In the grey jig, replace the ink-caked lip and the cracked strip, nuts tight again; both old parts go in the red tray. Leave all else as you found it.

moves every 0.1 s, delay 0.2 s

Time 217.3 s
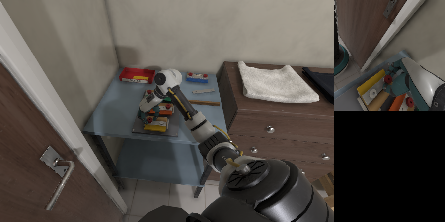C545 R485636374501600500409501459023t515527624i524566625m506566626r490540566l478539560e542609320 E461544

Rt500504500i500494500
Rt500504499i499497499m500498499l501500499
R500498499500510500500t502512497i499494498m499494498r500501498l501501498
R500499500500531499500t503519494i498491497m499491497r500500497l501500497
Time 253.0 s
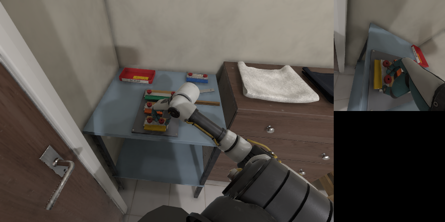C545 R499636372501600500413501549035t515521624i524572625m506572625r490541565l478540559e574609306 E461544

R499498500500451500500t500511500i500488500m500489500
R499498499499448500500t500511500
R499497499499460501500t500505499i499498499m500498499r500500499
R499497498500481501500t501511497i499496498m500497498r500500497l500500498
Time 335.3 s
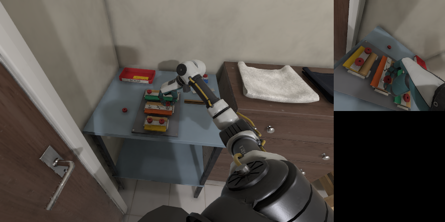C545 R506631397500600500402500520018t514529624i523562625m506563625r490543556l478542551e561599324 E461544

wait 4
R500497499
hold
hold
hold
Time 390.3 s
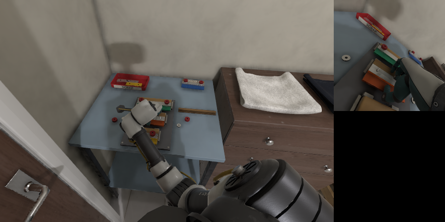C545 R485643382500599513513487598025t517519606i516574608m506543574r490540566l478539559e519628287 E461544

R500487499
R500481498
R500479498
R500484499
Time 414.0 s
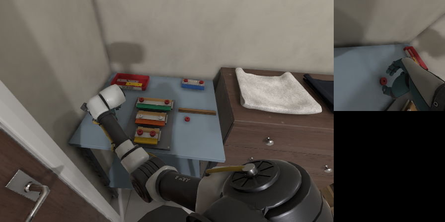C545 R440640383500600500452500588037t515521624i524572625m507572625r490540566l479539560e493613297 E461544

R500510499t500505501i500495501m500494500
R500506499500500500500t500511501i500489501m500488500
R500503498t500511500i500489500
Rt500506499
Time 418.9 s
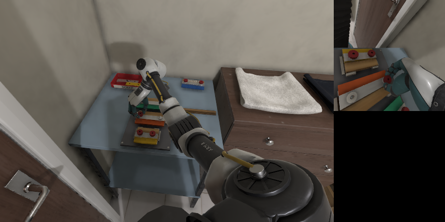C545 R473635383500600500418500443018t514530624i524562626m506562625r490543556l478542551e520600327 E461544

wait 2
R500499499501522500500
R500499499501544500500
R500499498500554500500
R500499498500556500500
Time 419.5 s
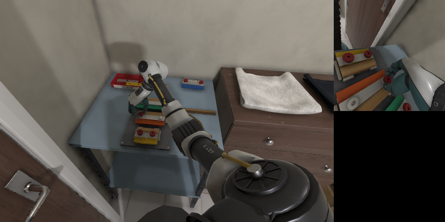C545 R473635383500600500407500462017t515529624i524562626m506562625r490543556l478542551e523602326 E461544

R499499498500557500500
R499499498500557500500
R499499498501557500500
R500499498501555500500
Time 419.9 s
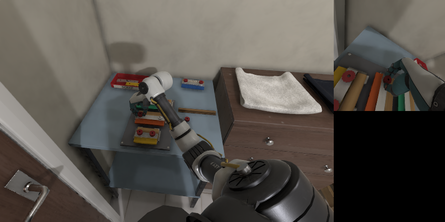C545 R473635383500600499409501541017t513529624i524561626m506562625r490543556l478542551e532616314 E461544

R500499498501555500500
R500499499500555500500
R500499499500556499500
R500499498500556499500t504520494m500491496
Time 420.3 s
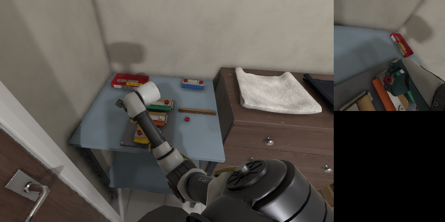C545 R473635383499600500468500595017t513529624i524561626m506562625r490543556l478542551e519623300 E461544

R499499498500557499500
R499499498500556499500
R500499498500555499500
R500499498500554499500t504518495i498490497m500492497
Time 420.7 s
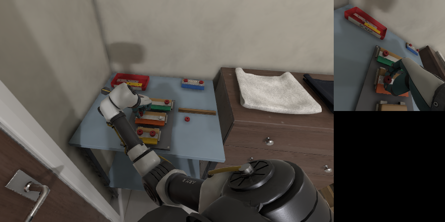C545 R473635383499600500547501588017t513529624i524561626m506562625r490543556l478542551e501618297 E461544

R500499498500539499500t502508498i499496499m500496499
R500499498500519500500t500499500i500501500m500501500
R500499498500490500500t500497500i500502500m500502500
R499499498500463500500t500496500i500504500m500504500
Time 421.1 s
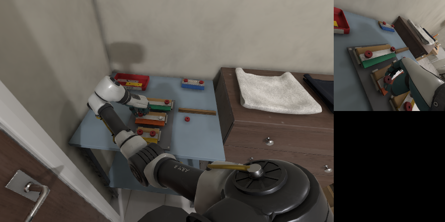C545 R474635383500600500591500542019t513529624i524562626m507563626r490543556l478542551e492606305 E461544

R500499498500448500500t501492500i500510500m500509500r500499502l500499501
R500498498500444500500t501495500i500509499m500509499r500498506l501498505
R501498499500444500500i500505499m500505499r500499505l500498504
R501498499501444500500t501500500m500501500r500499503l501498504
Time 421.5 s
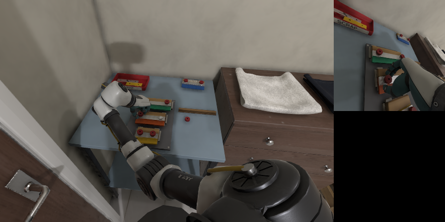C545 R473635383500600499555501583033t514522624i524570626m507570626r490542557l478541551e497614299 E461544

R500498499501445500500i500499500m500499500r500500502l501498503
R500498499500445500500r500500502l501499503
R500498499500446500500m500499500r500500502
R500498499500446500500r500500502
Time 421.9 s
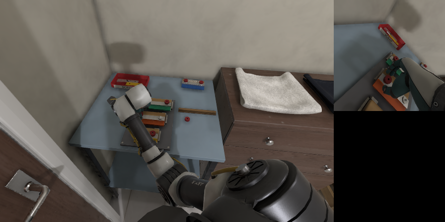C545 R473635383500600500476500597036t515521624i524572625m507573625r490541562l479538557e511622296 E461544

R500498499499445501500r500500502l500500501
R500498499499445501500l500500501
R501498499499444500500r500499501
R501498499499443500500r500499501
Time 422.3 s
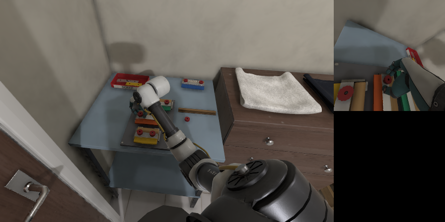C545 R473635383501600500414500550036t515521624i524572625m507572625r490541565l479538559e529620308 E461544

R500498499499444500500t500512500i500489500m500489500
R500497499499445501500
R500497498499456501500t500503500i500499500m500499500
R500496497500477501500t501507498i499499499m500499499r500500499l500501499
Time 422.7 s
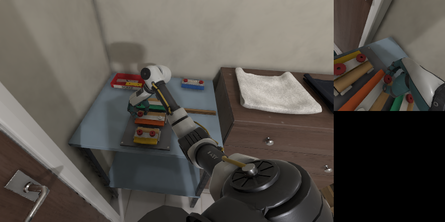C545 R473636383501600500404501470024t515527625i524566625m507566625r490540566l479539559e528608322 E461544

R500497497500494500500t501515495i499495498m499496497r500500497l501501498
Rt502519494i499492498m499492497l501500497
Rt501517494r500500497l501500497
Rt501517494i499491497m500492497r500500497
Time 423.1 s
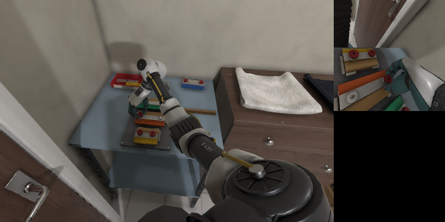C545 R473635382500600500418499443019t516531624i524565625m506564624r490540564l479539558e520600327 E461544

R499498499501512500500r500500497l500500498
R499498499501533499500r500500497l500500498
R500498499500549500500t501518494i498492498m500493498r500500497l500501498
R500497498500554500500
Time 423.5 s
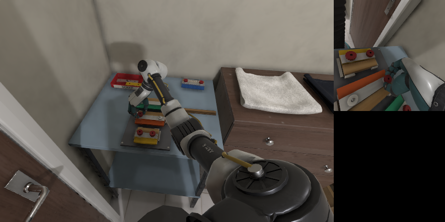C545 R473635382500600500411500455018t515530624i524563624m506563624r491540560l479539554e522601326 E461544

R499498498500555500500
R498498498500556500500t503518494r499501498l500501498
R499498499501557500500
R499498499501554500500
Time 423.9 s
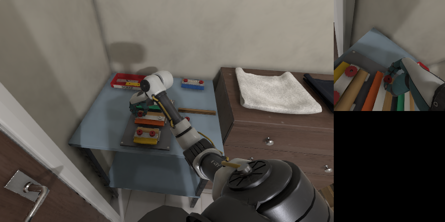C545 R473635383500600499405500533018t514530624i523563625m506563625r491540558l479540553e532614315 E461544

R499498499500554500500r500502499l500501499
R499498499500555499500
R499499499500554498500
R499499499500555499500
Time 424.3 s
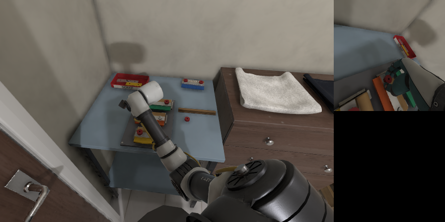C545 R473635383499600500459500591018t514531624i523563625m506563625r490542556l478542551e521623301 E461544

R500499498499556499500
R500498499499556499500
R499498499499556498500
R499498499500555499500
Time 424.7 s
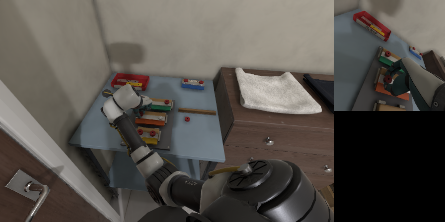C545 R474635383498600500537501593018t514530624i523563625m506563625r490542556l478542551e504619296 E461544

R500498498500547499500t503512497i499495499m500495498
R500497498499529499500t501503500i500499500m500499500
R500497498499506499500t500498500i500502500m500501500
R500498498499476500500t500497500i500503500m500503500
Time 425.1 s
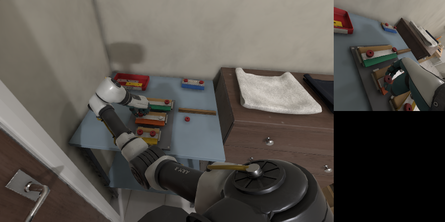C545 R473635383500600501590500544019t514530624i523564625m506564625r490542556l478542551e493608304 E461544

R500498498500454500500t500494500i500507500m500507500r500500501l500500501
R501498498500445500500t501494500m500507500r500500503l500498504
R501499498500443500500r500499504l501497504
R500499499500444500500r500498507l500499504
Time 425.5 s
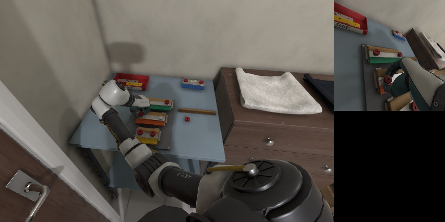C545 R473635383500600500564500577029t514525624i524569625m506569625r490542556l478542551e495612300 E461544

R499499499501445500500i500501500r500500504l500500502
R500498499501445500500r500500503l500500502
R500498499500446500500r500500502
R500498499500446500500r500499503l501500502
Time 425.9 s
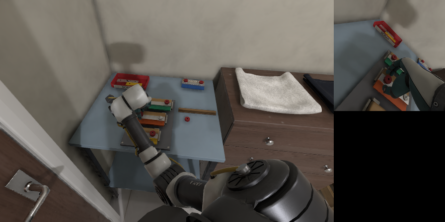C545 R473635383500600500486500599035t515522624i524572625m506572625r490541563l478540556e509622296 E461544

R500498498500446500500r500500502
R500498498499446500500r500500501l500500502
R500498499499444500500
R500498499499444500500
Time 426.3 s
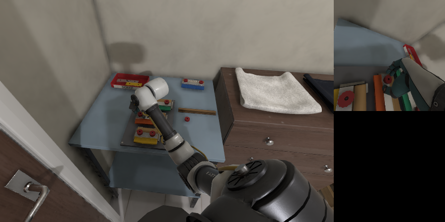C545 R473635383501600501419500559035t515522624i524572625m506572625r490541566l479540558e527621305 E461544

R500498499499445500500t500505500i500495500m500494500
R500498499499445500500t500511500i500489500m500488500
R500497499499448501500t500503500i500497500m500497500
R500497498499466501500t500506499i500498499m500498499r500500499l501500500
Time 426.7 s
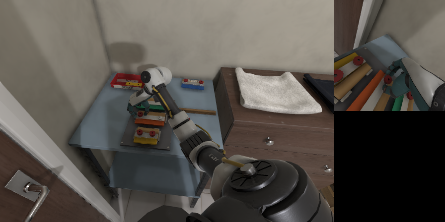C545 R473636383501600501402501480029t515525624i524569625m506569625r490541566l478540559e530610320 E461544

Rt501513496i499496498m500497497r500500497l501500498
R501498498500498500500t501519494i499492498m500493497
R500497498r500500497l501500497
Rt501517495i499492498m500493498r500500497
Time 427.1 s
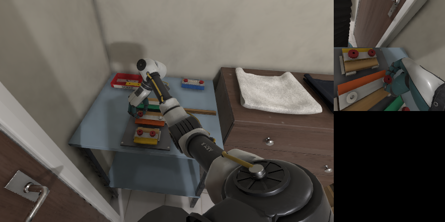C545 R473635382500600500418500443020t516530624i523564624m506564624r490541564l479540558e520600327 E461544

R499497499500505499500r500500497l500500498
R499498499500524499500i499491498r500500497l500500498
R500498499501544500500r500500497l500500498
R500498498501553500500
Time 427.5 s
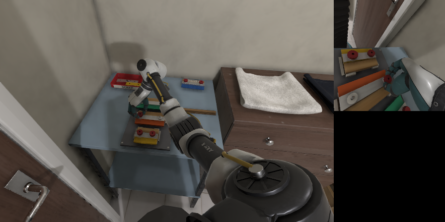C545 R473635383500600500414500449018t516530624i524564625m507564624r490540560l479540555e520600327 E461544

R500498498500555500500r500501498l500501498
R499498498500557500500
R499498499500556500500
R499498499501555500500t504517494m499493497r499501499l500501499
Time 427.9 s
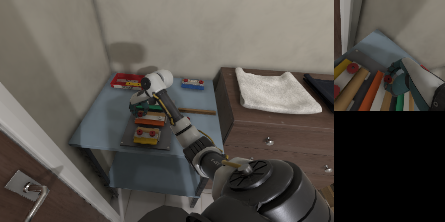C545 R473635383500600500403500524018t514530624i524563625m507564624r491541558l479540552e532613316 E461544

R499498499501554500500
R499498499500554499500
R499499499500554499500r500501499
R499499499500555499500
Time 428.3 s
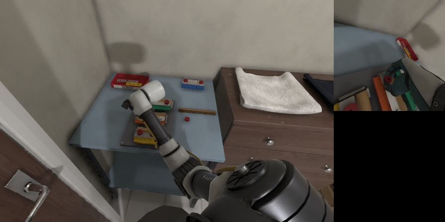C545 R473635383499600500451499587018t514530624i524563625m506564624r490542557l478541551e523622302 E461544

R499499499499556499500
R499498499499557498500
R500498499499556498500
R500498499500555499500
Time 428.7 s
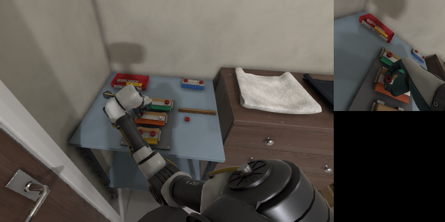C545 R473635383498600500530501595018t515530623i524563625m506563624r490542556l478542551e505620296 E461544

R500498498500552499500t504515496i498493498m500494498
R500498498499537499500t502506498i499497499m500498499
R500497498499516499500t500499500i500501500m500501500
R500497498499487499500t500498500i501503500m500503500
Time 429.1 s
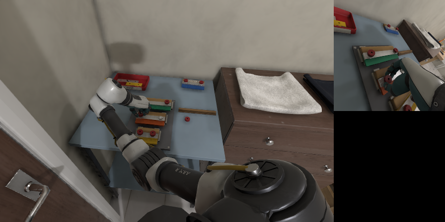C545 R473636383499600501588500547018t515530624i524563625m506563624r490542556l478542551e493609303 E461544

R500498498499461499500t500496500i501505500m500505500
R500499498500448500500t500494500i500507500m500507500r500500503l500499501
R500498498500444500500t500494500m500505501r500499504l501498505
R501498499500443500500r500497504l500499504
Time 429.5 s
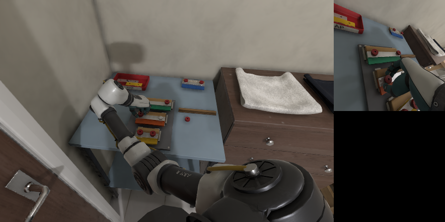C545 R473635383500600500570500571026t515526624i525567625m506568624r490542556l478541551e495611301 E461544

R501498499501443500500t500499501r500499505l500499502
R500499499501444500500r500499505l500500502
R499498499500446500500r500500504
R499498498500446500500
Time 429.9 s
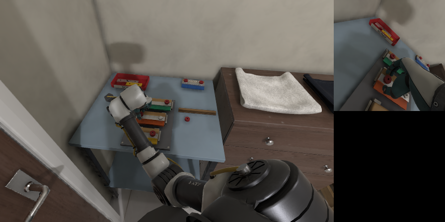C545 R474635383500600500494500600035t515522624i524571625m506572625r490540562l478540555e508621296 E461544

R500499498500446500500r500500502l500500502
R500499498499446500500r500500501
R500498499499445500500
R500498499499444500500l501500501
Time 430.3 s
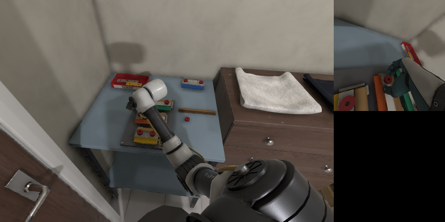C545 R473636383501600501424500565035t515522625i524572625m506572625r490540566l478540558e526622304 E461544

R501498499499444500500t500502499
R500497499499445501500t500511500i500489500m500489500
R500497499499446501500t501506499i499498500m500498500
R500497498499458500500t500504500i499495500m500495500
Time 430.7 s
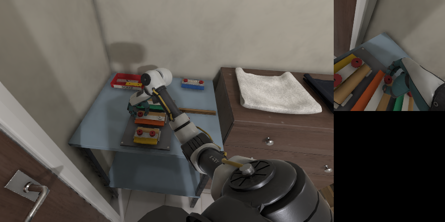C545 R473636383501600501401501488033t515523624i524571625m506571625r490540566l479540559e531611318 E461544

R499496498499479500500t500498500i500495500m500495500
R500497498500494500500i500496500m500495500
Rt499502500i500499500m501500500
Rt500511498i499498499m500498499r500500499l500500499
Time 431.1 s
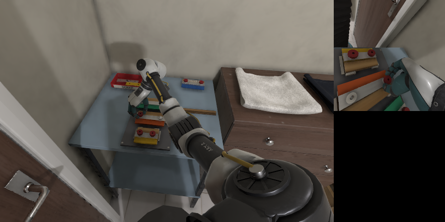C545 R473635382500600500418500443022t516526625i524563626m506563625r490540566l479540559e520600327 E461544

R500499499500512499500t501518495i499494498m500494497r500500497l500500497
R500499499500534499500t502518494i499492497m499492496
R500498498500549500500t502518495i499491498m500491497r500500497l501500498
R500498498500554501500t502518494i498490497m500491496r500500497l501501498
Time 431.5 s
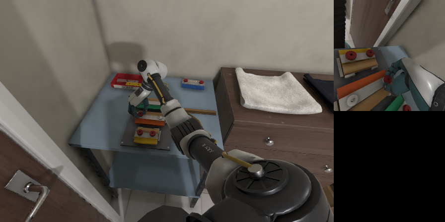C545 R473635383501600500411501454019t515529624i524563625m506563625r490540564l479540557e521601326 E461544

R499498498500556501500t502519494m500490496l501501498
R499499498500556500500t503519494r500500497l500500498
R499498499500555500500l500500498
R499498499500555499500i499490497r500501497l500500498
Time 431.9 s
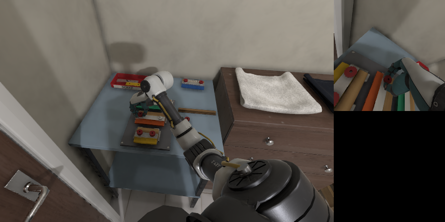C545 R473635383500600500405500533018t514530624i523562625m506563625r490540561l479541554e533615315 E461544

R499499499501554499500
R499498498501555499500
R500498498500555499500t504520494r499501498l500501499
R500499499499555499500
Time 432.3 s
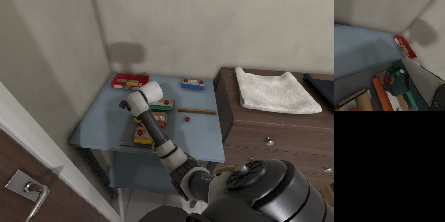C545 R473636383499600500458500591018t515530624i524562625m506563625r490541558l479540552e522623301 E461544

R499499499499556499500
R499498498500557499500r500502499
R499498498500556498500
R499498498499554499500
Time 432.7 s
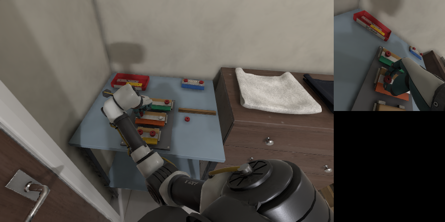C545 R473636383498600500538501592018t515530624i524562625m506562625r490542556l478541551e504619296 E461544

R499498498499547499500t503513496i498494498m499494498
R500498498499529499500t501503500i500499500m500498500r500499500
R500498498499505499500t500498500i500501500m500501500
R500498498499476500500t500497500i500503500m501503500
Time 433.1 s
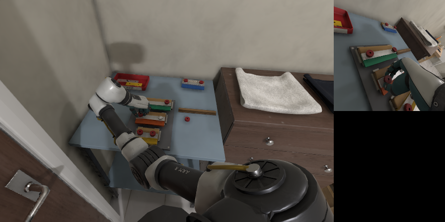C545 R473636383500600501590500544018t515530624i524563625m506563625r490543556l478541551e493608304 E461544

R499499498500454500500t500494500i500507500m500507500r500500501l500500501
R500499498500445500500t500493500i500509500m500509500r500499504l500499501
R500498498500443500500t500495500i500506500m500506500l500498505
R500498499501443500500t500498500m500502500r500499507l500499503
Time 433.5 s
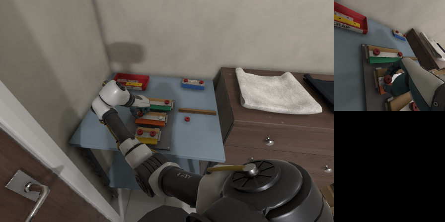C545 R473636383500600500564500577029t515524625i524568625m506568625r490542557l478541552e495612300 E461544

R500498499501444500500r500499505
R500498499500445500500t500501500r500499505l501500502
R500498499500446500500r500500502
R500499499500446500500l500500502
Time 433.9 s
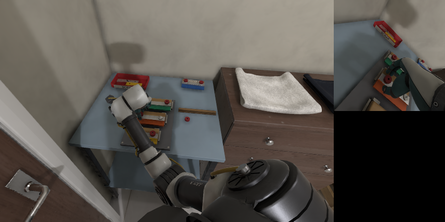C545 R473635383500600500486500599036t515521625i524572625m506572625r490540564l478540555e510622296 E461544

R500498499500446500500l500500502
R500498498499446500500
R500498498499445500500
R500498499499444501500l500500501
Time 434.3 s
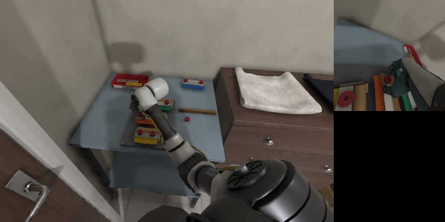C545 R473636383501600501419500559035t515522625i524572625m506572625r490540566l478540558e527621306 E461544

R500498500499444501500t500506500i500494500m500494500l500499501
R501498499499445500500t500502500i499497500m500499500
R500497499499448500500t500503500i499496500m500497500
R499496498499466500500t500505500i500494500m500495500
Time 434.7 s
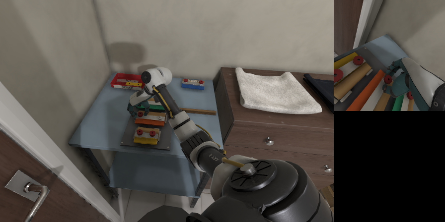C545 R473636383500600501402500480029t515525625i524569626m506569625r490540566l478539559e530610320 E461544

R500496497500486500500r500500501
R502498497500497500500t500500499i500494500m500495500
R501498498t500504499i500498500m500499500
Rt501512497i499495498m500496498r500500498l501501498
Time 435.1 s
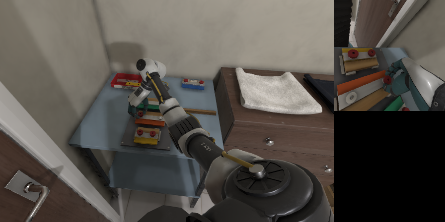C545 R473635382500600500418500442022t515527625i524564626m506564625r490540566l478539560e520600327 E461544

Rt502520495i499492497m500493497r500500497
R499498499500504500500t502521494i498491497m499492496r500500497l501501497
R499498499500523500500i498490497m499491496r500500497
R500499499501542500500r500500497l500500498
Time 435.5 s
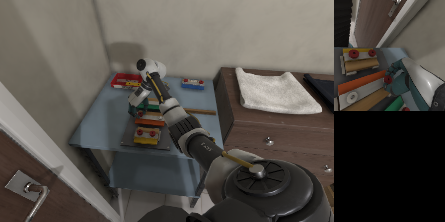C545 R473635382500600500418500443019t515529624i524562625m507563625r490540564l479540558e520600327 E461544

R500498498501552500500m500492497r500500497l500500498
R500498499500555500500r500500497l500500498
R499499499500556500500
R499499499500557500500t504520494r500501497l500501498
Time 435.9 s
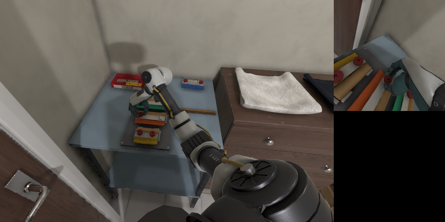C545 R473635383500600500400500502018t513530624i524562625m506563625r490540561l479540555e530610320 E461544

R499498499500556500500
R499499499500554500500
R499499499501554500500r499501498l500501498
R500499499500554499500
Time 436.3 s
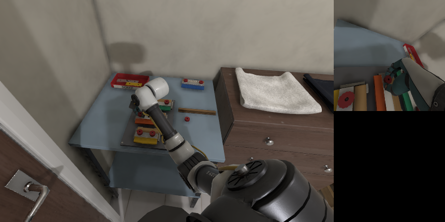C545 R473636383499600499433500575018t514530624i524562625m506563625r490541558l479541553e528621306 E461544

R500499499499554499500
R500499499499555499500r500502499
R499499498500557498500
R499499498500556498500
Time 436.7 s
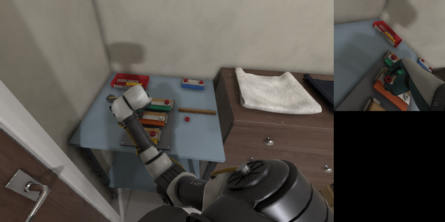C545 R473636383498600500508500600018t514530624i524562625m506563625r490542556l478542551e510622296 E461544

R499499498499555499500
R500498498499552500500t504517495m500492497
R500498498500539499500t502508498i499496499m500496499
R500498498500519499500t500499500i500501500m500501500
